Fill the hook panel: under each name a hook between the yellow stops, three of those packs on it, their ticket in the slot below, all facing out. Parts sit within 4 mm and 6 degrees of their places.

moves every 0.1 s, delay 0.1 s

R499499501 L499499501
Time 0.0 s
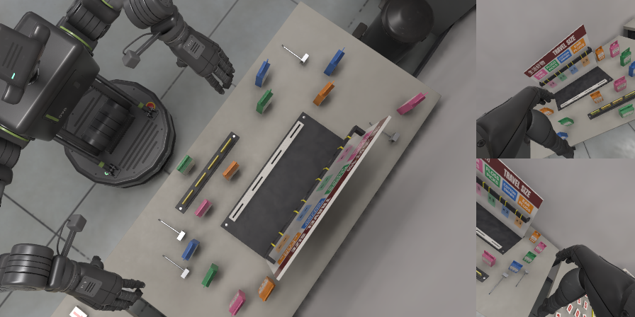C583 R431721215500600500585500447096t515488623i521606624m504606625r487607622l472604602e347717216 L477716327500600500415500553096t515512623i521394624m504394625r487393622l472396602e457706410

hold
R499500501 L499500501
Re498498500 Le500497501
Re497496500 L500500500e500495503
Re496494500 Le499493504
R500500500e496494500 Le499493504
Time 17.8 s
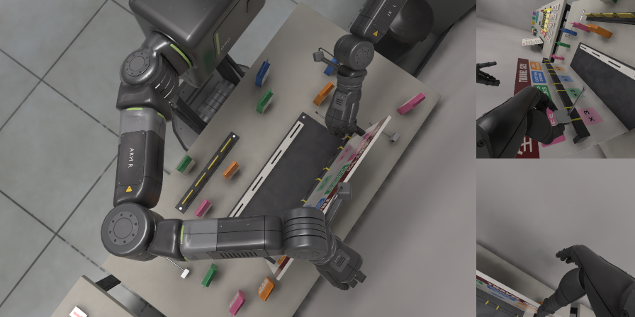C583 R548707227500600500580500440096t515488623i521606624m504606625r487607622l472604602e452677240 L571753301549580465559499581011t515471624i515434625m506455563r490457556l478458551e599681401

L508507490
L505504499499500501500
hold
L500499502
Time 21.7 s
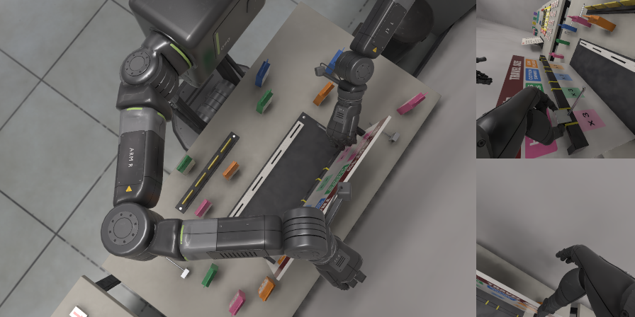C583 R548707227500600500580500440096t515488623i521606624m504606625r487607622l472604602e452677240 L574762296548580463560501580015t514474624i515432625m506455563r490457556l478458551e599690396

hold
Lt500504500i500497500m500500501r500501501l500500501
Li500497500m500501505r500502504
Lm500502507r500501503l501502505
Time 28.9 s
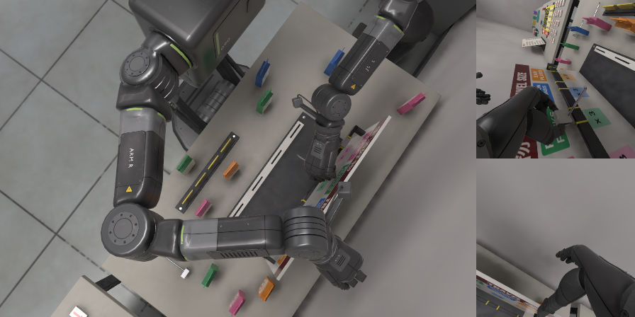C583 R548707228500600500580500440096t515488623i521606624m504606625r487607622l472604602e452677240 L557755274548580465559500581011t516472624i516435625m507456563r490458556l478458551e590686370

hold
L499501501500500501500
L500503502
L500505502499500501500
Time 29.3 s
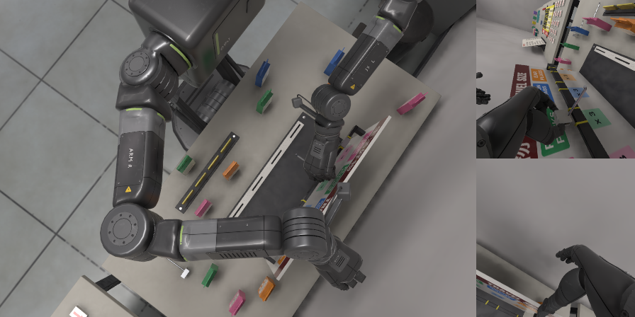C583 R548707227500600500580500440096t515488623i521606624m504606625r487607622l472604602e452677240 L557755274548580465559500581011t516472624i516435625m507456563r490458556l478458551e590687370

L500505502
L499504502
L500504502
L500505501
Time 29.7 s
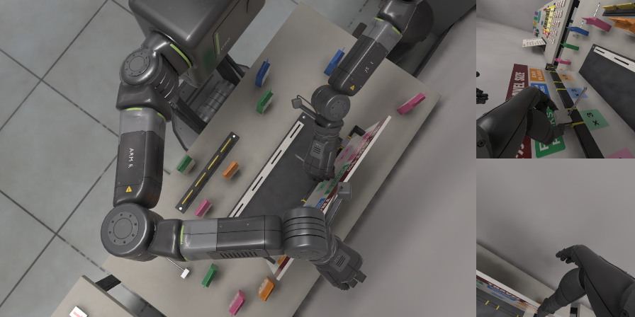C583 R548707228500600500580500440096t515488623i521606624m504606625r487607622l472604602e452677240 L557757274547581464559501581011t516472624i516435625m507456563r490458556l478458551e591689371

L500505501
L500504501
L500504502
L499505502
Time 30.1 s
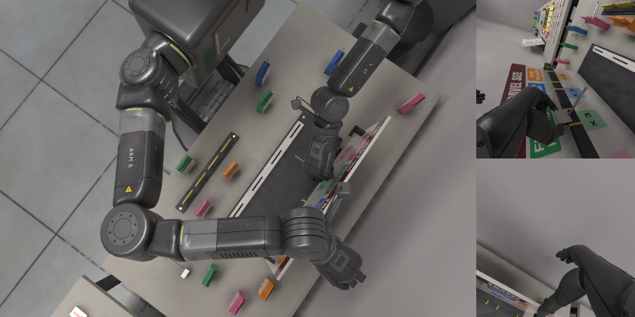C583 R548707227500600500580500440096t515488623i521606624m504606625r487607622l472604602e452677240 L557760274547581464559501581011t516472624i516435625m507456563r490458556l478458551e591692371

L499505502
L500505501
L500498502
Li501511497
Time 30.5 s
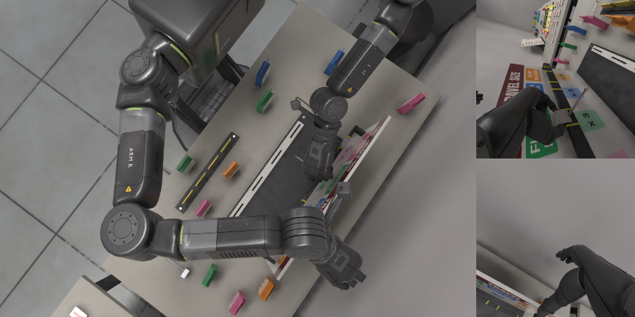C583 R548707228500600500580500440096t515488623i521606624m504606625r487607622l472604602e452677240 L557761274547580464559502580012t515472624i516435624m507456563r490458556l478458551e591693370

hold
L500499501
hold
hold
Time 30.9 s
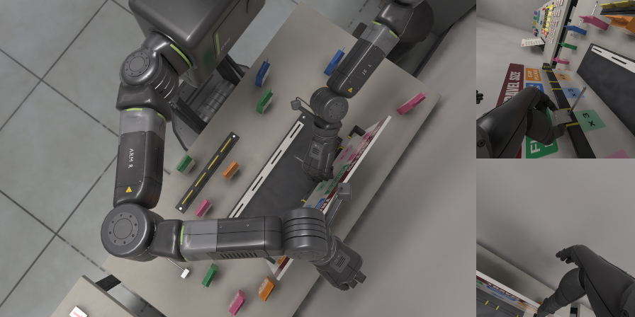C583 R548707227500600500580500440096t515488623i521606624m504606625r487607622l472604602e452677240 L557761274547581464559501581012t516472624i515435624m507456563r490458556l478458551e591693371

Lt501492498i501507498
Lt500499500i500501500
Lt500501500i500499500
Lt500502500i500499500
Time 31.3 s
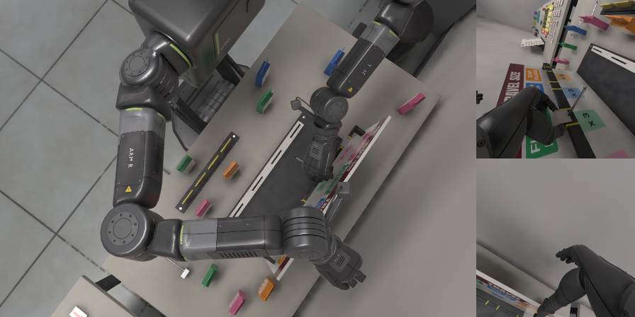C583 R548707228500600500580500440096t515488623i521606624m504606625r487607622l472604602e452677240 L557761274547581464559501580013t516473624i515435625m507456563r490458556l478458551e591693371

Li500499500
Li500499500
Lt500503500i500497500
Li500496500
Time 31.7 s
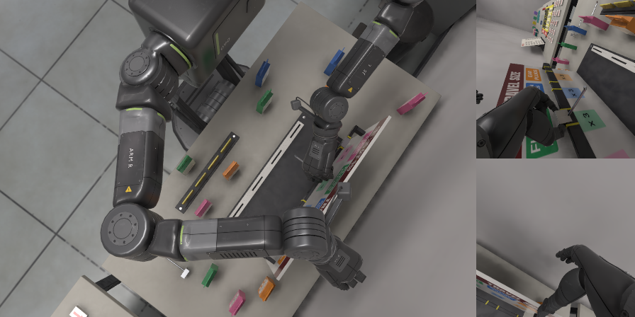C583 R548707227500600500580500440096t515488623i521606624m504606625r487607622l472604602e452677240 L557761274547581464559501581016t516475624i515433625m507456563r490458556l478458551e591693371

Li500497500
Lm500501503r500501502l500501501
L498496502t500505500i500496500m500501506r500501504l501503503
L495487505i500495500l500501504
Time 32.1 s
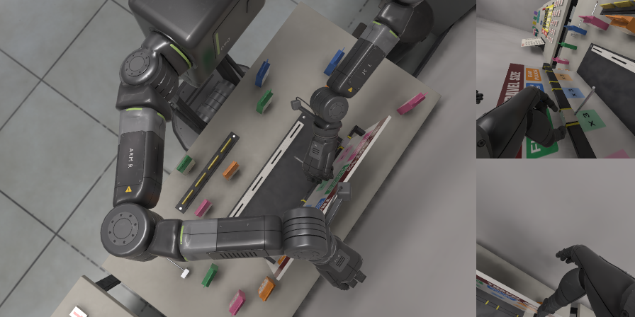C583 R548707227500600500580500440096t515488623i521606624m504606625r487607622l472604602e452677240 L557761274547580464559501581020t516477624i515429625m507456563r490458557l478458551e591693371

L490478508m500500506r500501507l500501503
L485474512m500500506r500501505l500499504
L483476514t500501501r500501505l501501504
L486483512l501501504
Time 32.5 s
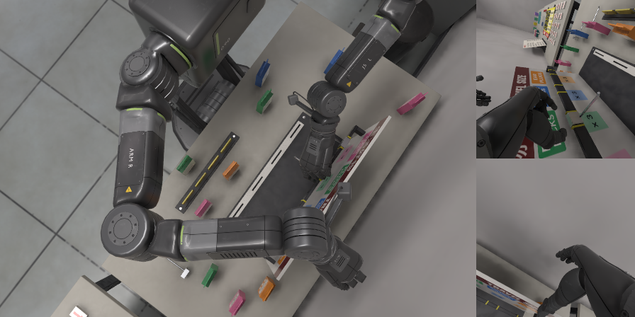C583 R548707227500600500580500440096t515488623i521606624m504606625r487607622l472604602e452677240 L554754276547580464559501580026t515482624i515424625m507457571r490460564l478460555e591688372

L491490508
L496496505
L499498502
hold
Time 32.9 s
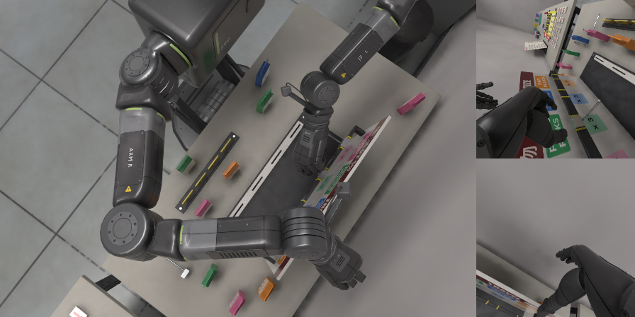C583 R548707228500600500580500440096t515488623i521606624m504606625r487607622l472604602e452677240 L550750279547580464559501581027t515483625i515424625m507457574r490460566l479461559e591686372

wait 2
Lt500502500i500496501m499500503
Lt499510501i502488502m499498517
Lt499520500i504481501m498479540
Lt500523499i507477499m499455547
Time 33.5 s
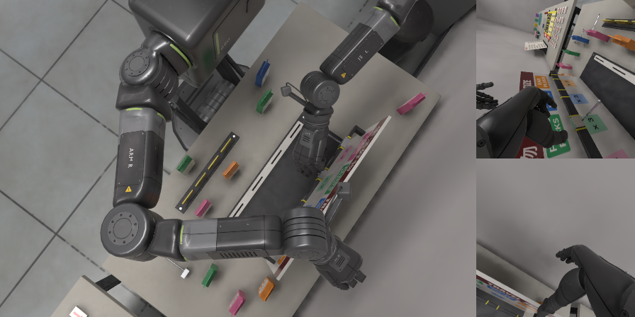C583 R548707228500600500580500440096t515488623i521606624m504606625r487607622l472604602e452677240 L550750279547580464559501581037t515488625i516416627m506457585r490460566l479461559e591685372

Lt500520497i506485498m501446533
Li505490498m502462513
Lm502476501
Lm500489499
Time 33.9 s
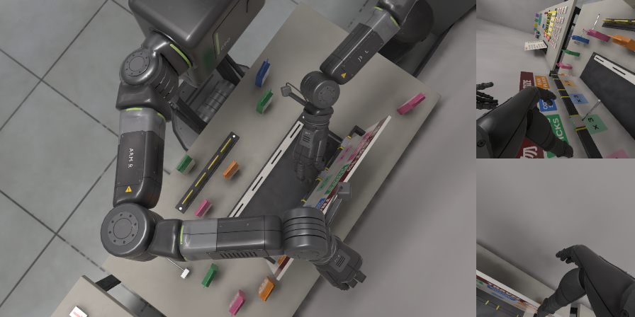C583 R548707227500600500580500440096t515488623i521606624m504606625r487607622l472604602e452677240 L550750279547581464559501581096t515511623i523396625m506402627r490460566l479461559e591685372

hold
Lm500498499
hold
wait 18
L507489510500501500500t500489502i500505501m500505500
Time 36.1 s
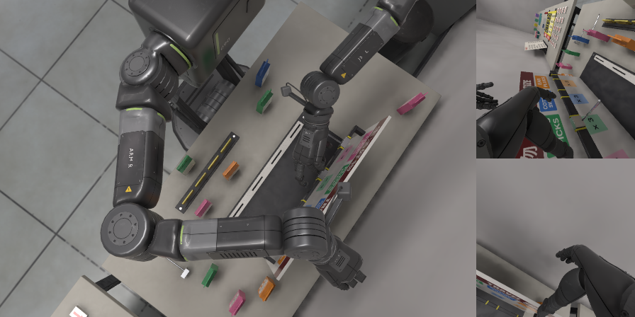C583 R548707228500600500580500440096t515488623i521606624m504606625r487607622l472604602e452677240 L550750279547581464559501581096t515512623i524394624m506394625r490460566l479461559e591685372

L515477519i500510501m500511500e507477524
L523467527499502499500t500490501i500512500m500512500e509468537
L527463531499503499500t500494500i500511500m500512500
L531464534500503500500t500495500i500504500m500505500
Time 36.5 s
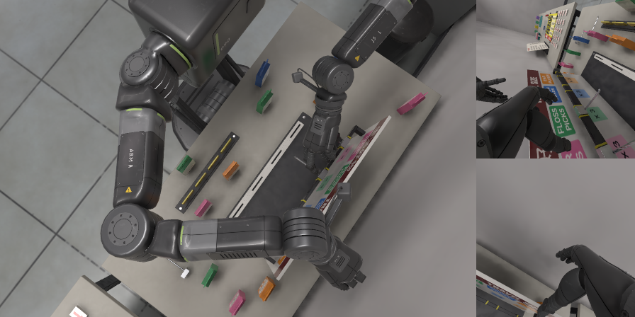C583 R548707227500600500580500440096t515488623i521606624m504606625r487607622l472604602e452677240 L556740287547580462561501579080t515501624i524406625m506405625r490460566l479461559e593678381

L534468536500503500500t500498500i500501500m500501500
L537476539500503499500t500493500i500504500m500502500r500500499
L538485540500503499500t500498500i500502500r499500500
L540496541500503500500t500495500i500502500m500503500e495490553
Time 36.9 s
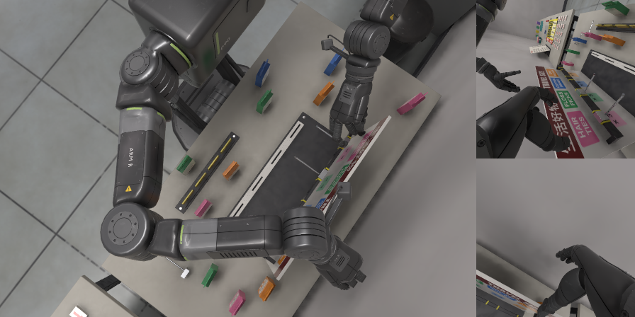C583 R548707228500600500580500440096t515488623i521606624m504606625r487607622l472604602e452677240 L571729301546579460565501576070t515495624i524411625m506409625r490460566l479461559e595667403

L540506540500504500500t500501500i500499500m500501500e496500549
L540516538500504499500e501521547
L538524535500503499500t500502500r501500500
L535533533500503499500
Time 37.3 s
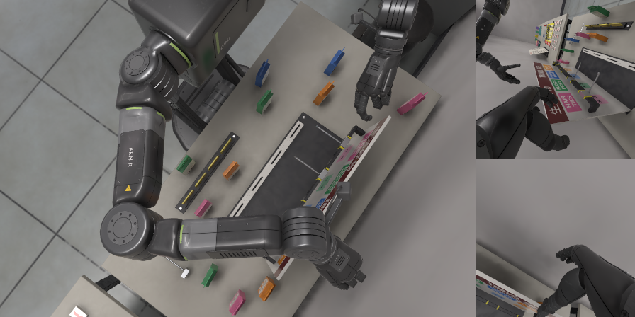C583 R548707228500600500580500440096t515488623i521606624m504606625r487607622l472604602e452677240 L587733317544579457568502573069t515495624i524411625m506411625r490460566l479461559e594668425

L532536530500503499500
L531539529500503499500
L531539528500503499500
L532540527500503498500
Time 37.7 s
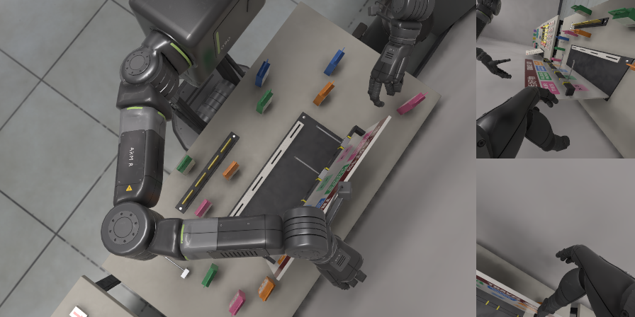C583 R548707228500600500580500440096t515488623i521606624m504606625r487607622l472604602e452677240 L600748329543579455571502570069t515495624i524411625m506411625r491460566l479461559e594683438

L533539525500504498500
L535539523500504499500
L536539521499504499500e498527503
L537538517499504498500e501526494
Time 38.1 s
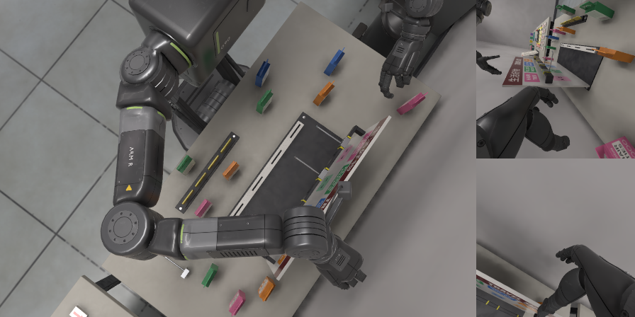C583 R548707228500600500580500440096t515488623i521606624m504606625r487607622l472604602e452677240 L615764339541578453574501567069t515495624i524411625m506411625r491460566l479461559e593698444

L539538515499504498500e502525490
L538536512500504499500
L536534509500504499500e503530480
L528524506500503498500e501526484
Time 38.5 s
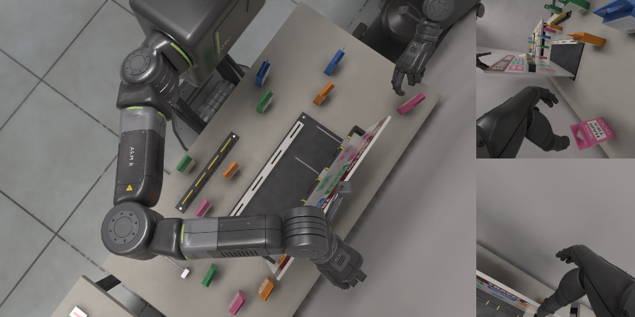C583 R548707228500600500580500440096t515488623i521606624m504606625r487607622l472604602e452677240 L630780344539577450578501562069t515495624i524411625m506411625r491460566l479461559e593708441

L517515504500502499500e499520489
L508505502
hold
hold
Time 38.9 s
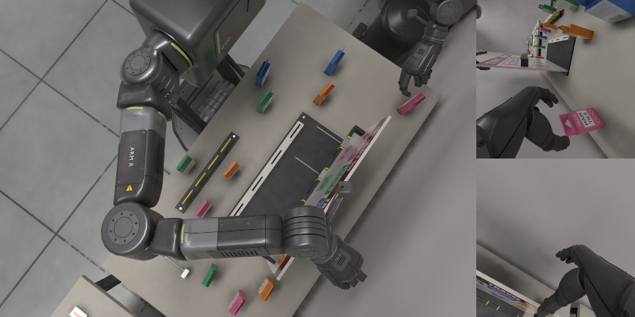C583 R548707228500600500580500440096t515488623i521606624m504606625r487607622l472604602e452677240 L637786345538577449580501560069t515495624i524411625m506411625r491460566l479461559e594717436

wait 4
L499499500
hold
hold
L503511494e499514490
L507524488500499500500
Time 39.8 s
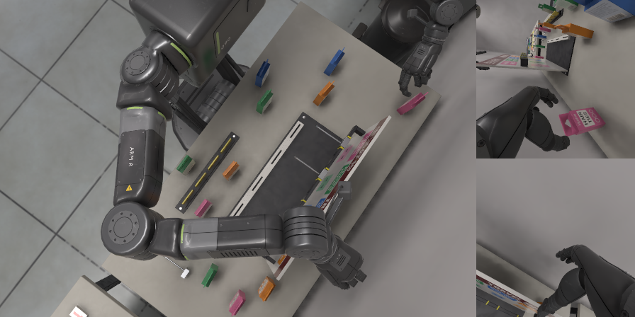C583 R548707228500600500580500440096t515488623i521606624m504606625r487607622l472604602e452677240 L637786345539577449580500560069t515495624i524411625m506411625r491460566l479461559e594717435

L509532484
L511530485t500497500i500503500m500503500e497527469
L509525488t500491500i500508500m500508500
L506517492t500497500i500501500m500501500
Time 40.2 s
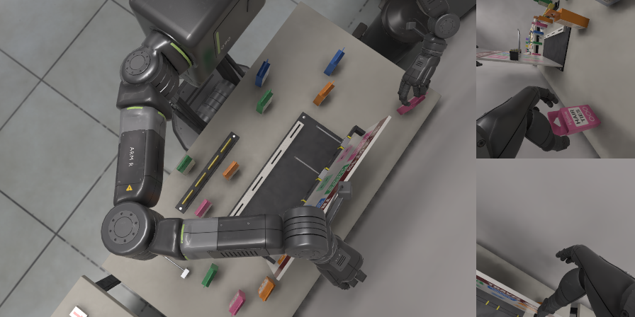C583 R548707228500600500580500440096t515488623i521606624m504606625r487607622l472604602e452677240 L641797339539577449579500561068t515495624i524411625m506411625r491460566l479461559e593727425

L503507496t500493500i500503500m500503500r500500499l500500499
Lt500497500i500504500m500504500r499500500l500499500
Lt500496500i500505500l500500501
Lt500501500i500505500m500505500l500500501
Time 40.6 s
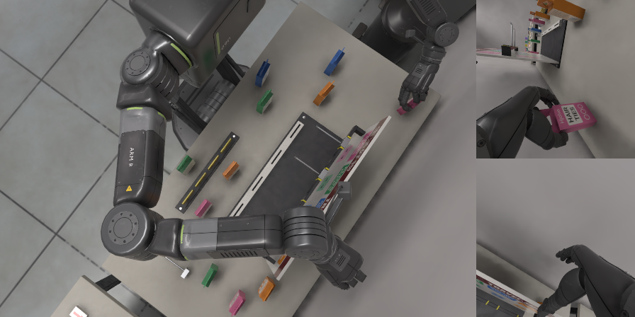C583 R548707228500600500580500440096t515488623i521606624m504606625r487607622l472604602e452677240 L643802337539577449579500561056t515488624i524417625m506417625r490460566l479461559e592730419

Lt500496500i500501500m500501500
Lt501490499i500503500m500503499r500500497l500500498
Lt501484498i499505499m500505498l501500497
L498493501
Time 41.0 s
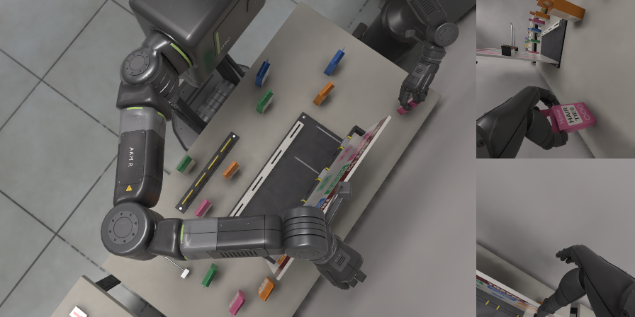C583 R548707228500600500580500440096t515488623i521606624m504606625r487607622l472604602e452677240 L643802337539577449579500561053t515487624i524419626m506419625r490460566l478461559e592730419

L496481501t501485498i500508499m500507499r500500497l501499497
L487470499500499499500m500508499r500500497
L472467497500497499500l501500498
L457468495499496500500r500500497l500500498
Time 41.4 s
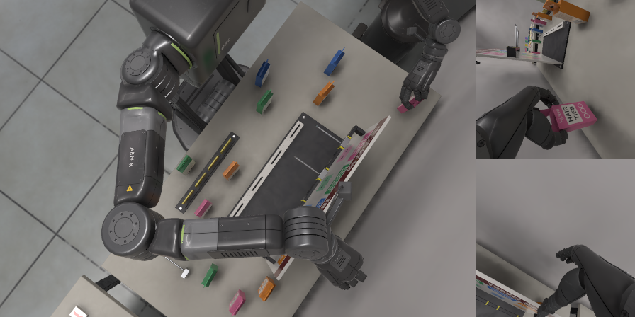C583 R549707228500600500580500440096t515488623i521606624m504606625r487607622l472604602e452677240 L641796337540577450579500561051t515485624i524420625m506420625r490460562l479460556e593727424

L451470494499496501500
L449474493500497500500r500499497l500500498
L446479492500497500500e501476516
L448486492500496501500r500499498l500499498
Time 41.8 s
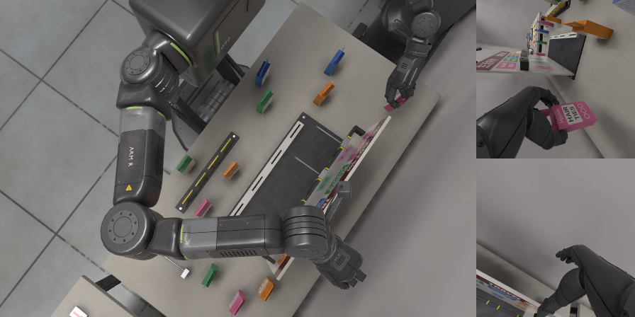C583 R548707228500600500580500440096t515488623i521606624m504606625r487607622l472604602e452677240 L623784335543577452575499566050t515485624i524420625m507420625r490460559l479460553e592718438

L452493493500496501500
L456497494500497501500
L460499495r500499499l500499499
L463500495499499501500e498509500
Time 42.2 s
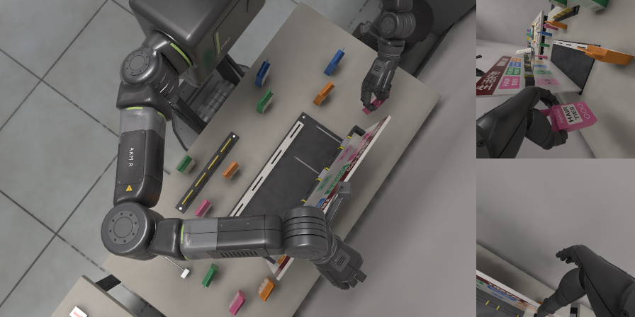C583 R548707228500600500580500440096t515488623i521606624m504606625r487607622l472604602e452677240 L603781332545577454572499570050t515485624i524420625m507420625r490459557l478459552e594710439

L465501495500498500500e493525504
L462502496500497500500r499498499e489534505
L454503494500497500500
L448503493500496500500
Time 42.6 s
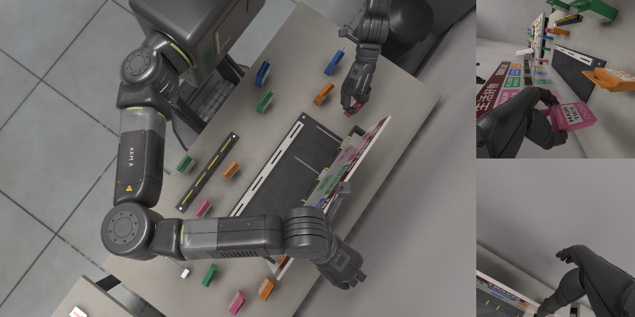C583 R548707228500600500580500440096t515488623i521606624m504606625r487607622l472604602e452677240 L588782330546577455570500571050t515485624i524420625m507420625r490458556l478458551e592717440

L445501490500496499500
L446497487499495499500
L447492483499495500500
L452487478499494500500
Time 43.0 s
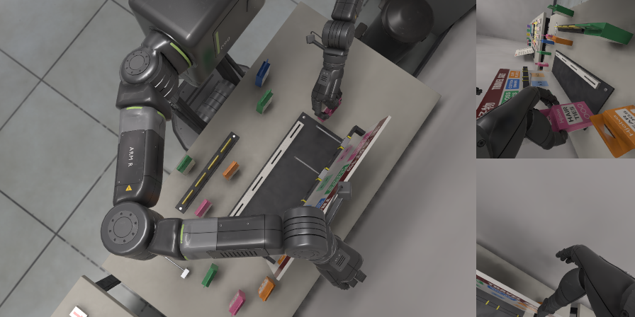C583 R548707228500600500580500440096t515488623i521606624m504606625r487607622l472604602e452677240 L567782326548577458566500575050t515485624i524420625m507420625r489457556l478458551e586734436

L457483474500494500500
L470485474500495500500
L489493479
L504499488
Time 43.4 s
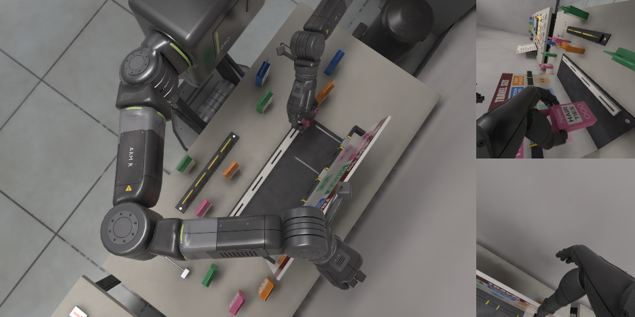C583 R548707228500600500580500440096t515488623i521606624m504606625r487607622l472604602e452677240 L550777316551577462560500580050t515485624i524420625m507420625r489457556l478458551e581748419

L506501496
hold
hold
hold
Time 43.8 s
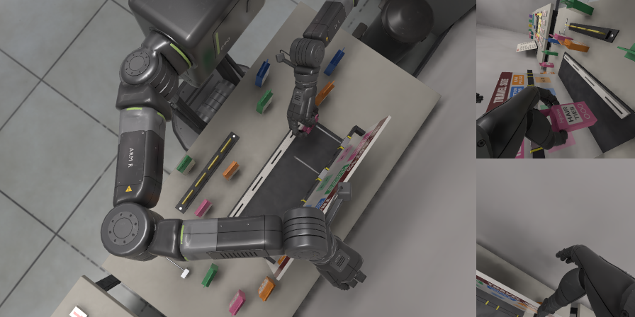C583 R548707228500600500580500440096t515488623i521606624m504606625r487607622l472604602e452677240 L551777312552577462559500581050t515485624i524420625m507420625r489457556l478458551e581748415

hold
hold
hold
L500499502
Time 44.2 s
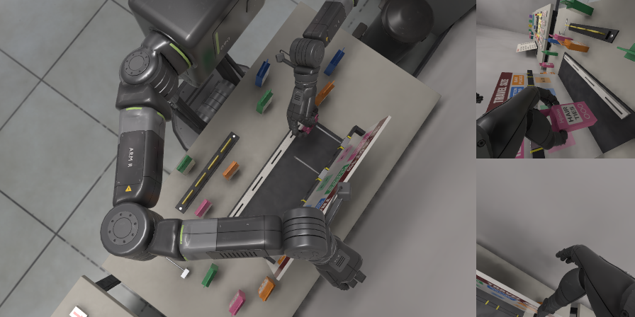C583 R548707227500600500580500440096t515488623i521606624m504606625r487607622l472604602e452677240 L551777312551577462559500580050t515485624i524420625m507420625r489457556l478458551e581748415

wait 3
L506499498499501498500
L513499494498503497500
L519500489
L521501487
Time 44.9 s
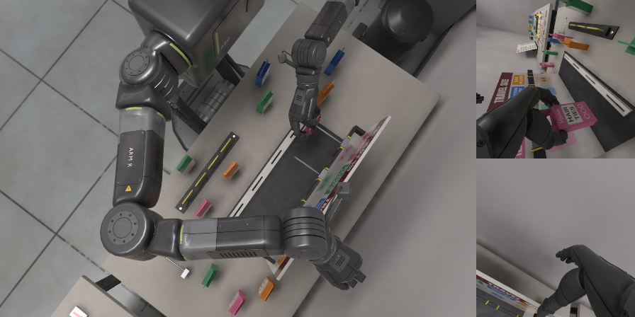C583 R548707228500600500580500440096t515488623i521606624m504606625r487607622l472604602e452677240 L553777311552575460561500579050t515485624i524420625m507420625r489457556l478458551e582747416

L523501485499500500500e509489492
L524500484e509489492
L521500486
L516501489
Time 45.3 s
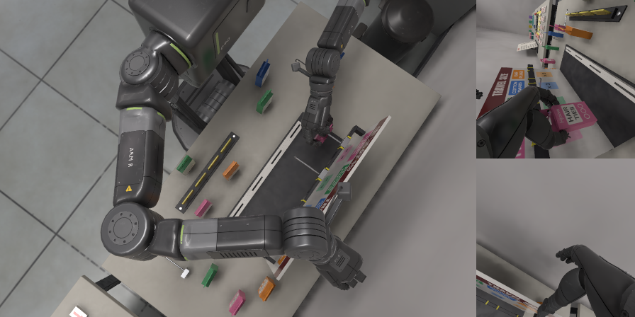C583 R548707227500600500580500440096t515488623i521606624m504606625r487607622l472604602e452677240 L563778305552575459561500579050t515485624i524420625m507420625r489457556l478458551e586743413

L509501494
hold
L500499501
hold
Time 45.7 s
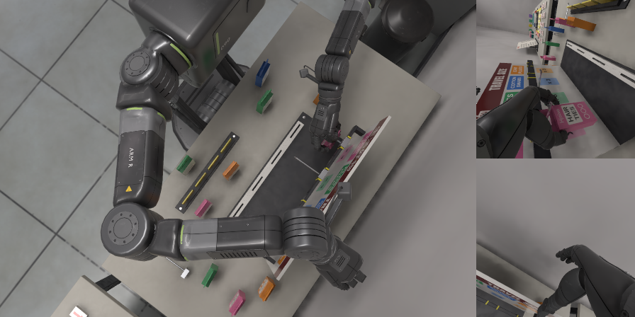C583 R548707228500600500580500440096t515488623i521606624m504606625r487607622l472604602e452677240 L567778301552575459562500579050t515485624i524420625m507420625r489457556l478458551e587742411

hold
Rm500499500
Ri498500500m500485500r500492501l500499501
Ri496500500m500453485r500462496l502480507
Ri495500500m501445465r502437471l505448498
Rm502458453r502446450l507437471
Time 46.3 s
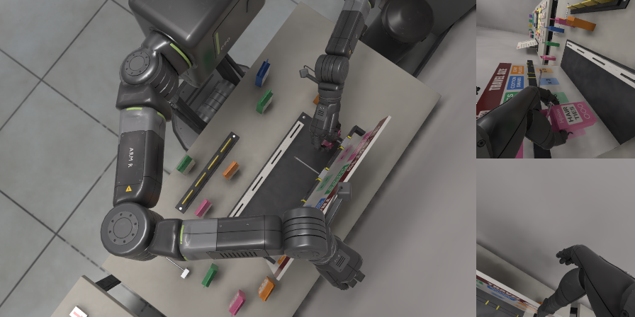C583 R548707227500600500580500440093t515488623i519606624m504586624r487594623l472599605e452677240 L567779301552575459562500579050t515485624i524420625m507420625r489457556l478458551e587742411

Ri498500500m502482464r502473451l505458452
Rr501495472
Rl500500482
hold
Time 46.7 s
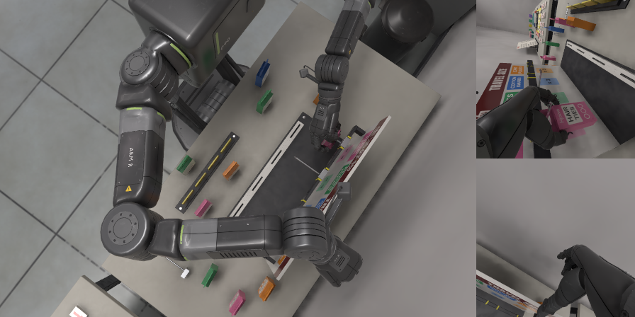C583 R548707228500600500580500440072t515488623i516605624m506544576r490540569l478538565e452677240 L567779301552575459562500579050t515485624i524420625m507420625r489457556l478458551e587742411

Rm500500499r500500499l501500498 Lt500493500i499504500m500504500
Lt500499500i500501500m500501500
Lt500501500i500499500m500499500
Rl500501499 Lt500501500i500498500m500498500
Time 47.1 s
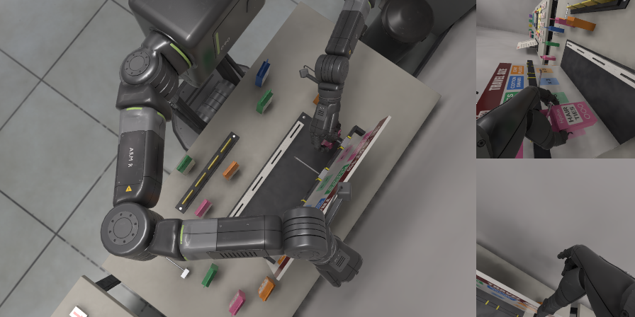C583 R548707228500600500580500440072t515488623i516605624m506544574r490540567l479538560e452677240 L567779301552575459561500579052t515487624i524420625m507420626r489457556l478458551e587742411

Lt500501500i500498500m500498500
hold
Lt500503500i500496500m500496500
Li500497500
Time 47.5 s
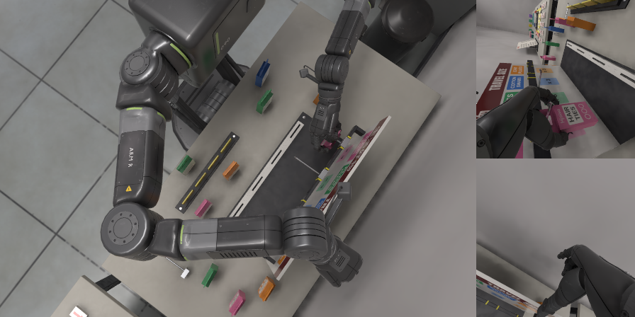C583 R548707228500600500580500440072t515488623i516605624m506544574r490540566l479539559e452677240 L567779301552574459561500579056t515488624i524417625m507417625r489457556l478458551e587742411

Lt500503500i500498500m500498500r500502502l500501502
Lr500501504l500501503
L493497506t500505500i500496500m500496500r500502507l501503504
L482492514l501501505
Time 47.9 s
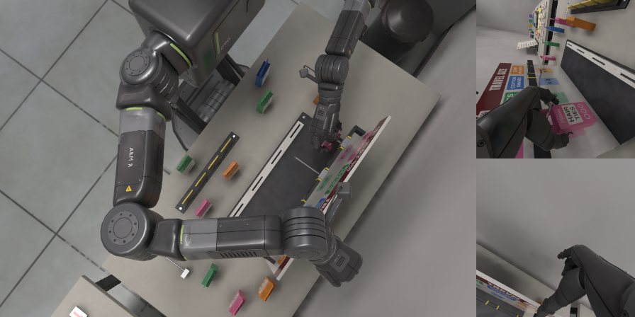C583 R548707228500600500580500440072t515488623i516605624m506544574r490540566l479539559e452677240 L567778301552574459561500579062t515491624i524415625m507415625r490458558l478459553e587742411

L471486523r500500504
L464482529r500500502l500500503
L475477532r500500502
L499469533l501500502
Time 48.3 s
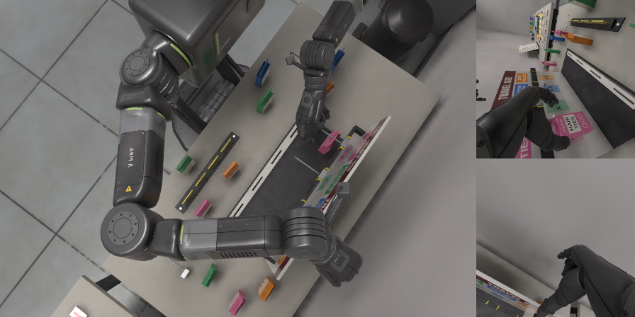C583 R548707228500600500580500440072t515488623i516605624m506544574r490540566l479539559e452677240 L555773310552574458562501579070t515495624i524411625m507411625r490459564l478461558e585744415

L522465533r500500502
L537468532501500501500r500501501l501500501
L545476531501499501500
L549486530
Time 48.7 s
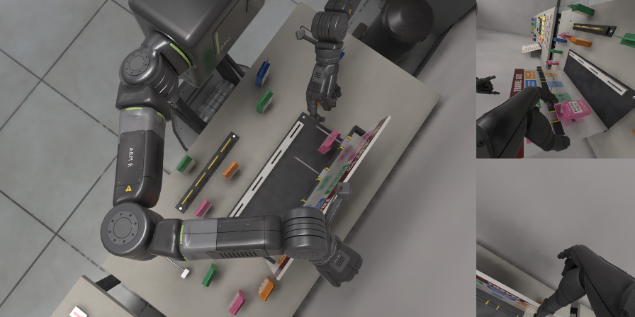C583 R548707228500600500580500440072t515488623i516605624m506544574r490540566l479539559e452677240 L565760323552575459562500579070t515496624i524411625m507411625r490459566l479461559e589733428

L551496529
L553501528501500500500
L552503527
L553503527
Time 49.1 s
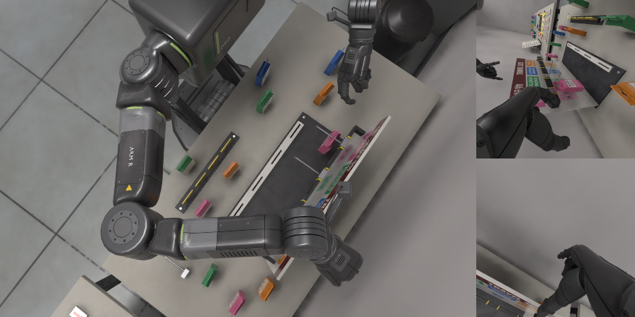C583 R548707228500600500580500440072t515488623i516605624m506544574r490540566l479539559e452677240 L586759335552576460561500579070t515496624i524411625m507411625r490460566l479461559e588718447

L553505528
L551508529500499501500
L549511530
L547515531
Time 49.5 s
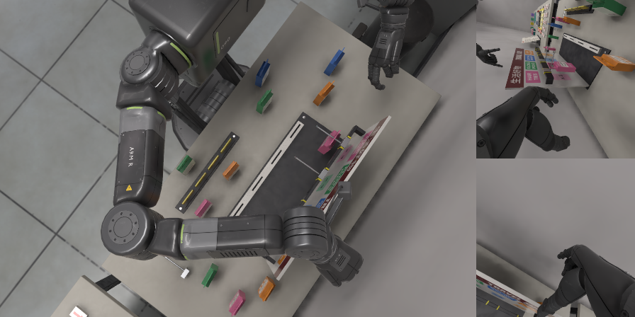C583 R548707228500600500580500440072t515488623i516605624m506544574r490540566l479539559e452677240 L607762346552576461560500580070t515496624i524411625m507411625r490460566l479461559e584710457

L544519532
L540522533501500500500
L532521528
L522516521
